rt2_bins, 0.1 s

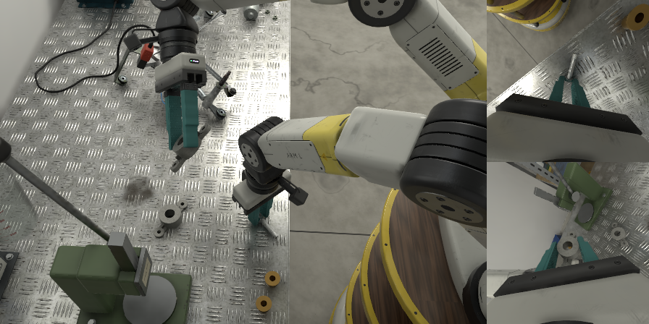R 691 -49 250, -10 81 -57, 61 -41 -68, 46. L 555 -47 14, 5 -5 -100, 75 66 0, 18. Camera 544 435 848, 5 -60 -80, -100 -7 -2

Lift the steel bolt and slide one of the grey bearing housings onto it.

0 128 128 128 128 128 128 171 128 128 130 128 128 128 254
